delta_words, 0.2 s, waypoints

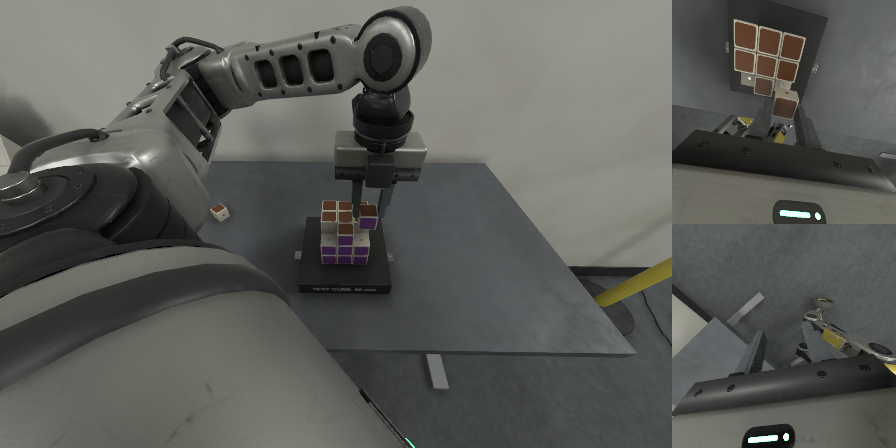R 441 236 -103, 0 100 0, -43 0 -90, 51. L 54 253 270, 0 100 0, 100 1 -3, 30. Base. Head 46 47. Camera 1247, 0 73 68, 100 0 0

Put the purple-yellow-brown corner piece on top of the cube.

R right 0 L right 1 down 10 near 1 ccw 1 close 10 B500500500
